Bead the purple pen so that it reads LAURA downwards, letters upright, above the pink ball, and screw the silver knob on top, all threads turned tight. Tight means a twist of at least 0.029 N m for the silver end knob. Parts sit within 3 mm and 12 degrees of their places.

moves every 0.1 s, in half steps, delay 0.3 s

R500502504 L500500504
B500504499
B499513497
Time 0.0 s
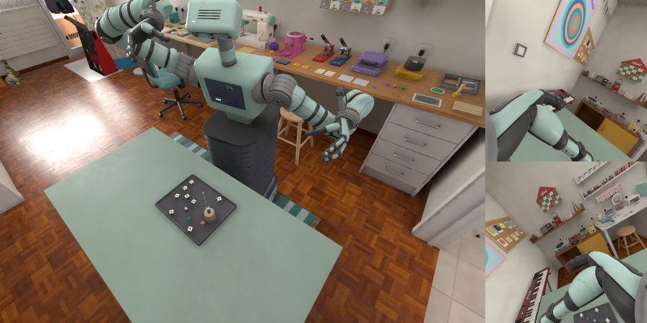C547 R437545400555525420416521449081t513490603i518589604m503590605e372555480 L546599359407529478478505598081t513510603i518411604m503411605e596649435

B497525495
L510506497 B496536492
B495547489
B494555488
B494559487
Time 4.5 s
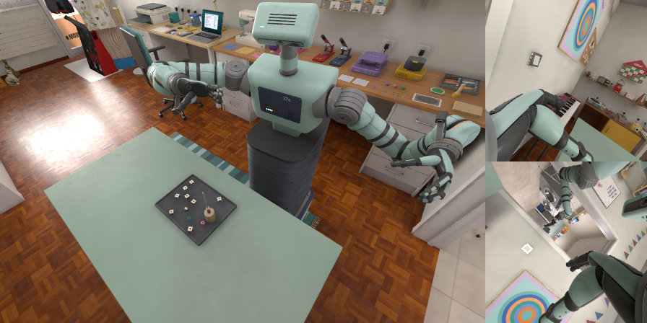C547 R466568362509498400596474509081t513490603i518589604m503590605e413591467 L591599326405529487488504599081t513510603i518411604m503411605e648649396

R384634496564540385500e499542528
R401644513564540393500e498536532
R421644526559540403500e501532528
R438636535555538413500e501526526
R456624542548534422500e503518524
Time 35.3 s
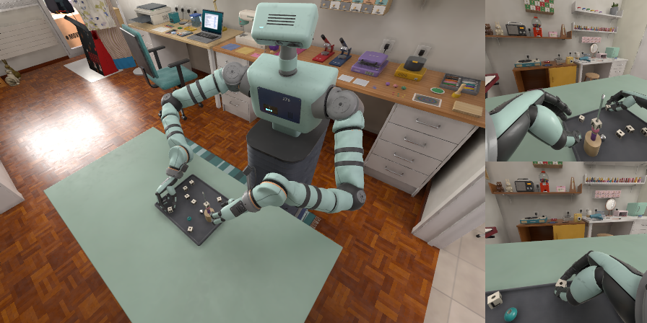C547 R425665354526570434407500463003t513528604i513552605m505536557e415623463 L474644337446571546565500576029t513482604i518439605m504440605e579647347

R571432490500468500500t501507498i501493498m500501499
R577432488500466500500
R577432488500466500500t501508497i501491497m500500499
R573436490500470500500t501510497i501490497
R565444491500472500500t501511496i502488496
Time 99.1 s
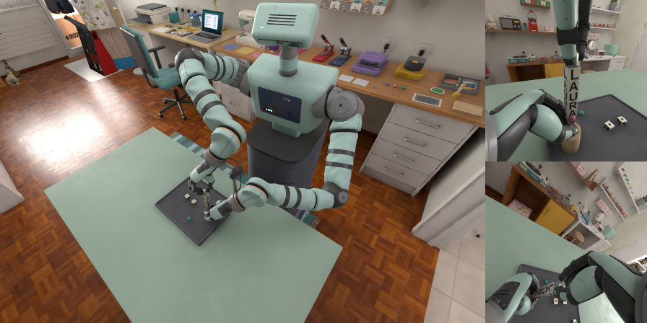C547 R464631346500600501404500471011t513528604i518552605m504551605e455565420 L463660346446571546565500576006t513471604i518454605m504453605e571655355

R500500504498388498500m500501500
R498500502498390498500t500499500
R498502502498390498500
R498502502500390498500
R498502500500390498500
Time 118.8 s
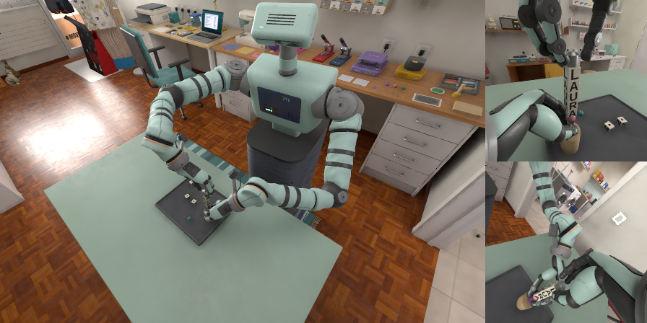C547 R463631347500600500590500456020t513523604i518555606m503556605e431597427 L463660346446571546565500576005t512471604i517454605m503453605e571655355

Rm500495500
Rt500503499i500499499m500501500
Rt501507497i500496498m500500499
hold
Rt500508498i499494498m500497499
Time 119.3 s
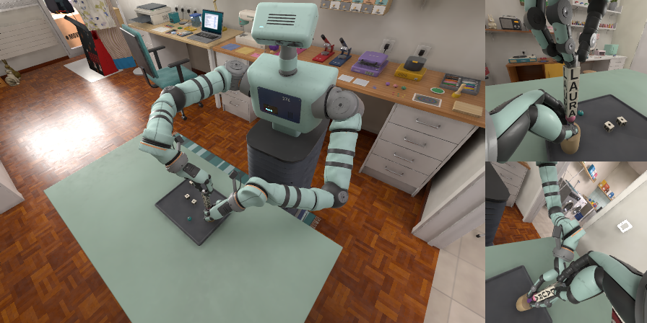C547 R463631347500600500592500461009t513528605i518549606m503550605e433598425 L463660346446571546565500576005t512471604i517454605m503453605e571655355

Rt500506498
R502500504500526500500t500507498
R504500502500570502500e466470542
R504500502500600502500t501508498m501497499 Li500505498m501503500
R504500504498608500500t501509497i500494498m501496498
R504500502498608500500t502510497i500493498 Lt500491497m500504499
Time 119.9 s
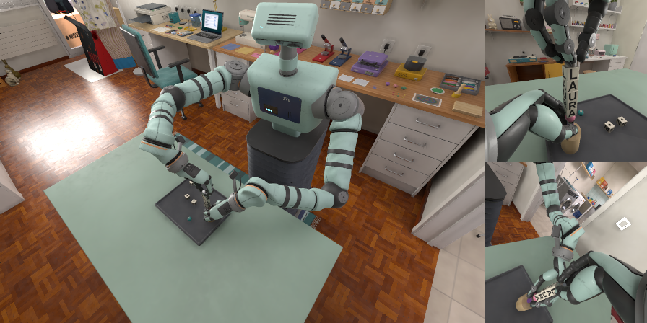C547 R463631347500600501588500453007t512530604i517548605m503551605e431598427 L463660346446571546565500576005t512471604i517454605m503453605e571655355

R504500500498610500500 Lt501493497
R504500498498610500500
R504500498498610500500 Lt501493498
R502500498498610502500
R500500498500610504500e599442443
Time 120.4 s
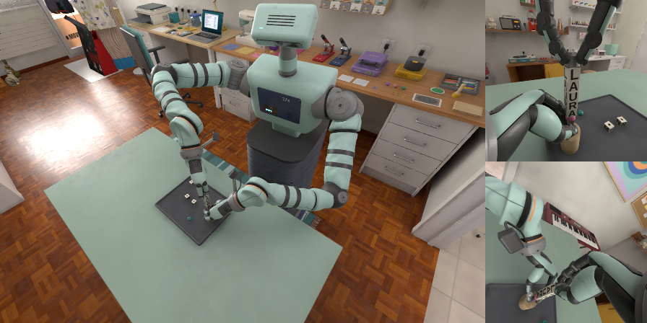C547 R464632347500600502519502402006t512530604i518547605m504550605e429579435 L463660346446571546565500576005t512471604i518454605m503453606e571655355

R500500498500610502500
R500500498500612502500
R502498500500586504500
R504498502500540504500
R502498504500510502500
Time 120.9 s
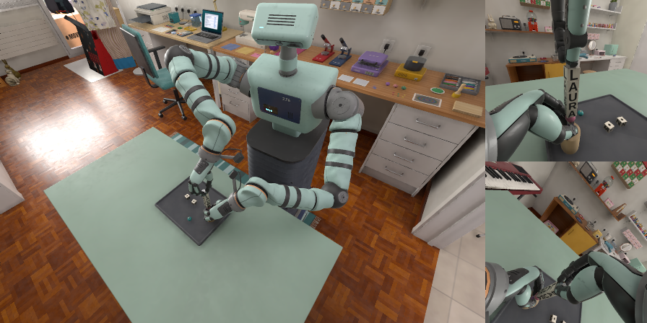C547 R464632346501600500418501442006t513530604i518546605m504550604e450564423 L463659346446571546565500576005t512472604i518454605m503453606e571655355

hold
R500500504
hold
Rt501508497i499496498m500497499
R500500502500502500500t500503500i500499500m500499500
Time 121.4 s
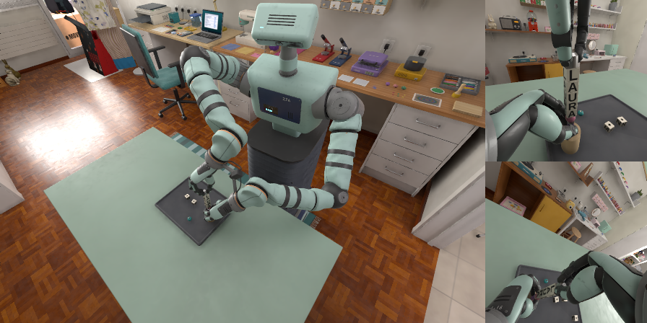C547 R464631346500600500402500478006t513530604i518546605m504550604e462563417 L463659346446571546565500576005t512472604i518454605m503453606e571655355

Rt500499500i500501500m500501500
Rt500499500i500501500m500501500
R500502504500490500500t500498500i500502500m500502500
R502502504500452500500t500498500i500502500m500503500
R502502504500412500500t500494500i500508500m500506500
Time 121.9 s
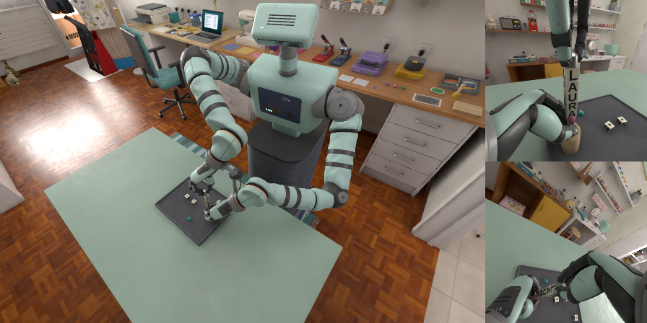C547 R464631346500600500402500479009t512528605i518548605m504551605e462563417 L463660346446571546565500576005t512472604i518454605m503453606e571655355

R500500506500394498500t500494500i500508500
R500500508500390498500i500507500
R502502508500390498500
R502502506498390498500
R500500506498390498500
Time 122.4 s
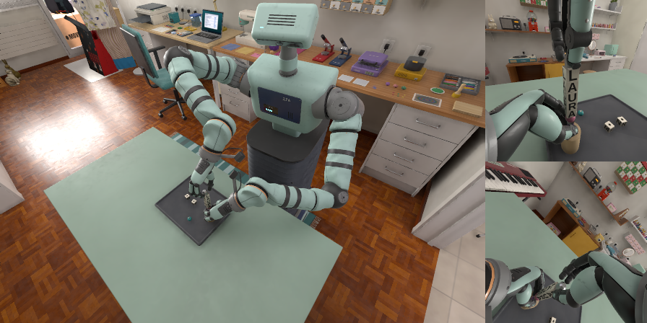C547 R465631346500600501436501423021t512523605i518555605m504557605e447565425 L463660346446571546565500576005t512472604i518454605m503453606e571655355

R496500506498390498500
R496502504498390498500
R496502502500390498500
R498502504500390498500
R502502504500396498500
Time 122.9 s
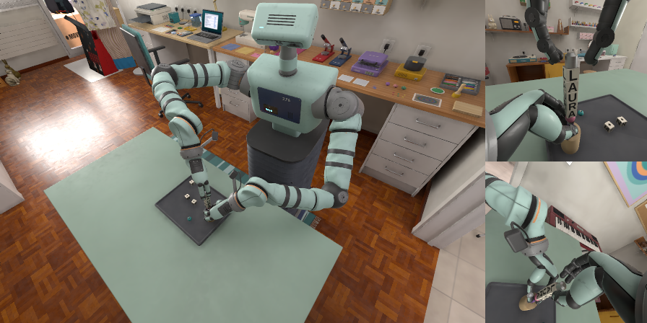C547 R465631347499600501525501403024t512521604i518558605m504558605e427582436 L463660346446571546565500576005t512472604i518454605m503453606e571655355

R504502502500434498500
R504502502
R502502504500496500500
hold
hold
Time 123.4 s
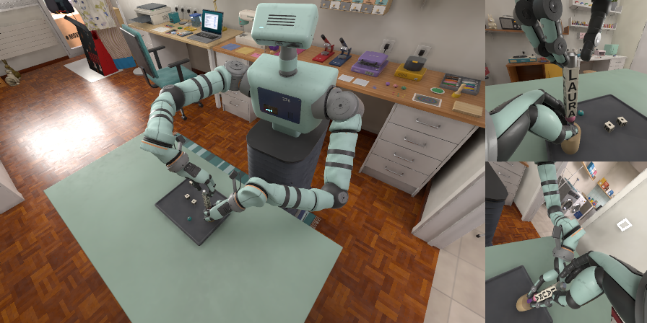C547 R464631347500600500592500460024t512521604i518558605m504558605e432597426 L463660346446571546565500576005t512472604i518454605m503453606e571655355

hold
hold
R500500500
R498500498t500504500i500498500m500498500
Rt500506500i500492500m500492500
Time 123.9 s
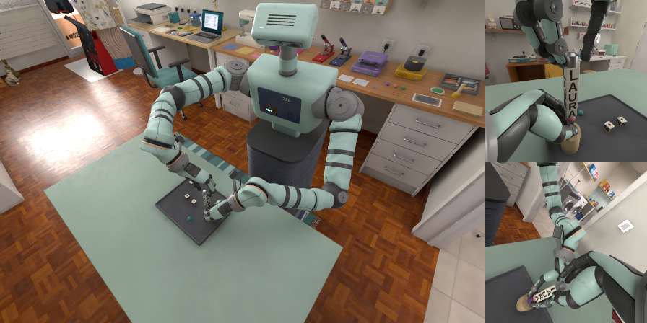C547 R464631347500600500592500461024t512521604i518558605m504558605e432597426 L463660346446571546565500576005t512472604i518454605m503453606e571655355

Ri500490500m500490500
Rt500505500i500495500m500495500
Rt500504500i500496500m500496500e504508494
R502502502t501504499i499497499m500499500
Rt501509497i499492498m500497499
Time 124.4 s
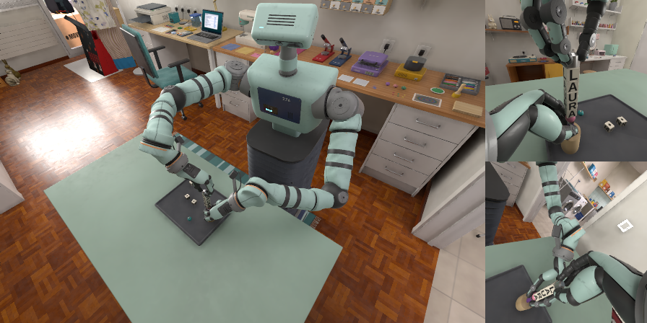C547 R463631347500600500592500461013t512526605i518552605m504552605e433597425 L463660346446571546565500576005t512472604i518454605m503453606e571655355

Rt501510496i499492497
Rt501510496m500497498
Rt501510496 Lt501491497m501505497
Lt502490497i499505498
Rt501511496i499492497
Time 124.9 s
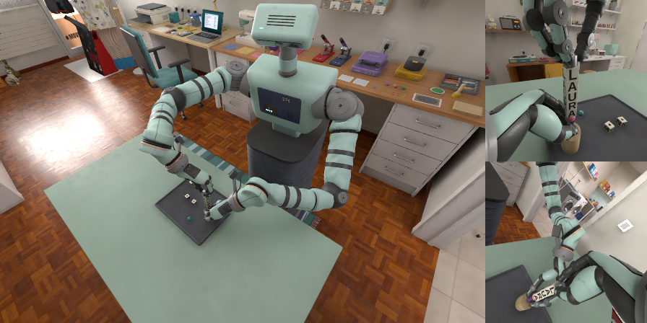C547 R463631346500600500592500461007t513529604i518549605m503549605e433599425 L463660346446571546565500576005t512472604i518454605m503453606e571655355

Rt501512496i499491497m500497499
Rt501513496i499490496m500496499 Lt501490497
hold
hold
hold
R502500504500548500500t502512496i500492497
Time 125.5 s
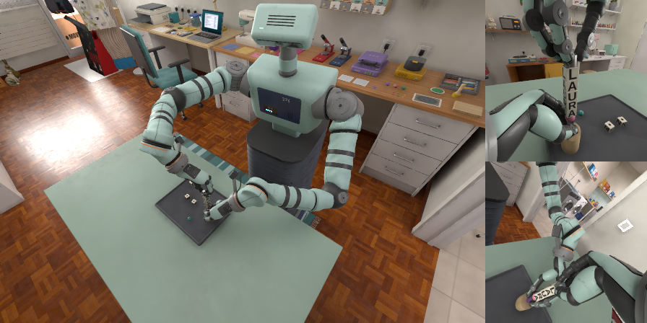C547 R463631347500600500592500461006t512529604i517548605m503548605e433599425 L463660346446571546565500576005t513471604i517454605m504453605e571655355

R502500504500594500500t502511496
R502500504498608500500
R502500502498610500500t502513496i499491497m501496498
R504502502498610500500t502515495i499490496
R504500500498602500500
R502500500498564500500
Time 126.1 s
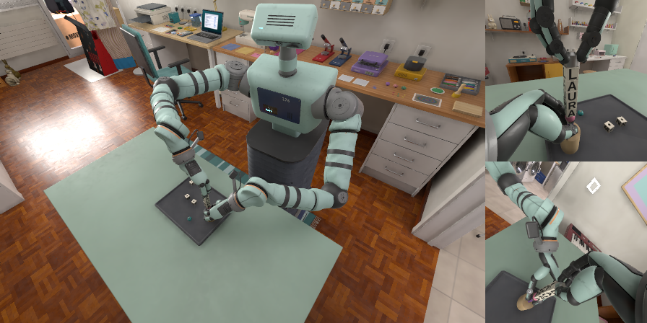C547 R463631347499600501548501412006t512529604i518548605m503548605e426593433 L463660346446571546565500576005t512471604i517454605m504453605e571655355

Rm500495498
hold
hold
R502500502500546500500t504513496i500492497
R504500500500594500500e560442461
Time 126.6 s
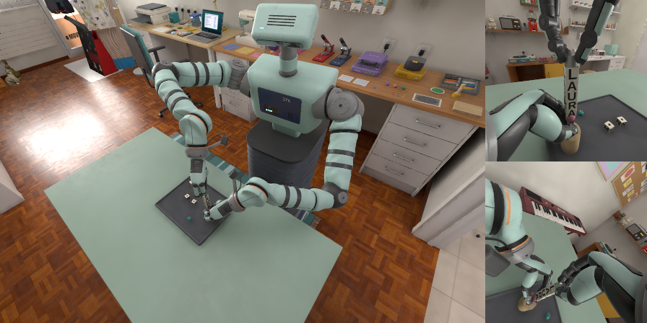C547 R464631346500600500491500400006t511529604i518547605m503549605e429580434 L463660346446571546565500576005t512471604i517454605m504453605e571655355

R504500498500610502500
R502500500500610502500
R500502500500610502500t503512496m501496498
R498500502500604504500i499493497 Lm500505498
R500498502500564504500
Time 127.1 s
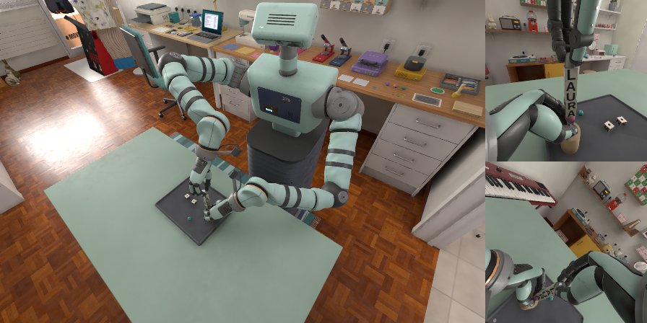C547 R464631346501600500432501427006t511529604i519547605m503548605e440570428 L463659346446571546565500576005t512471604i517454605m504453605e571655355

R502500502500522502500m500496498
Lt502489497i500506498
Lt502490497
Rt504513495i498492497m500495498
hold
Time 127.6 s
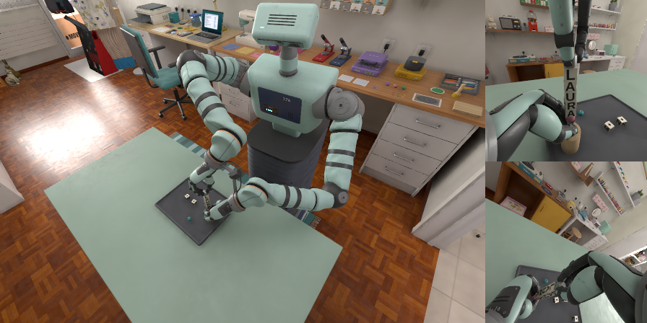C547 R464632346500600500402500478006t511529604i519547605m504549605e458566417 L463660346446571546565500576005t512471604i517454605m504453605e571655355

R500500502500514500500
R500500502500536500500t505514495i499491496
R500500502500550500500t505515495i500490496
R500500502500554500500
R500500504500542500500
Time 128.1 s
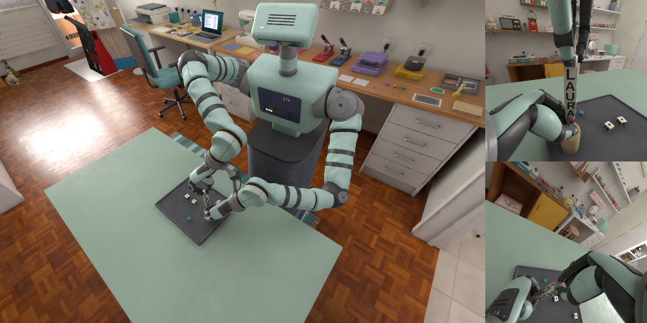C547 R463631346500600500401500486007t511529604i517548605m503548605e459566416 L463660346446571546565500576005t512471604i518454605m504452605e571655355

R502500504 Lt502489496m500506497
Lt502488496i499506497
Lt502486495i499508497m500507497
hold
Rt502507498i499496499m500497499 Lt501493498i500504499m500504499
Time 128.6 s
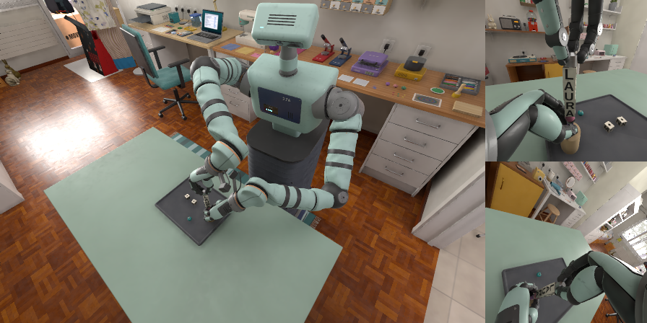C547 R463631346500600500402500519006t512529604i519547605m503548605e469568411 L463660346446571546565500576005t512471604i518455605m503452605e571655355

Rt499500500i500499500m500499500 L502502500t501500500i501500500m501500500
R500498502t500499500i500501500m500501500 Lt500501500i500499500m500499500
Rt500499500i500501500m500502500 Lt500502500i500498500m500498500
R500490504t501499500i500502500m500503500 Lt500502500i499498500m500498500
R500472504t501498500i500503500m500503500 L502500502t500502500i500497500m500497500
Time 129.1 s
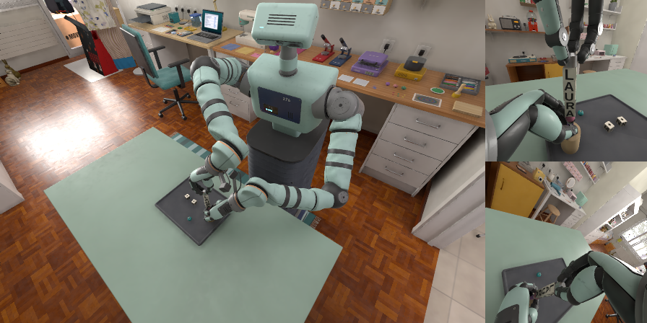C547 R463631346500600500402500519008t511528604i519548605m503549605e469568411 L463660346446571546565500576006t512472604i518454605m503452606e571655355

R495458510496496500500t501492500i500510500m500509500 L508498498t500509500i500489500m500491500
R485450517488488497500t501490500i500512500m500510500 L519494489t500511500i500487500m500488500
R475456525484480493500i499510500m500509500 L529486477t500508500i500489500
R470472529482476493500 L540478468
R469484528480474493500 L546468462
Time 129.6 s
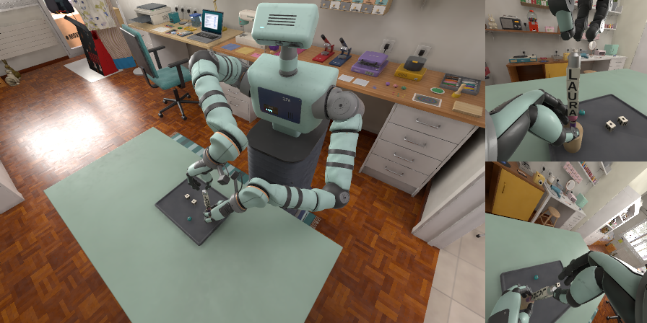C547 R463624346500600498401501516020t512523604i519555605m503556605e468565413 L464659345446570546565500576019t512478604i518446605m503445606e572655355

R470486529480474491500 L548454460
R470488529480474491500 L544450464
R470488531478474493500 L538452470
R472488529480476493500 L529462477
R475490525484478493500 L521474485
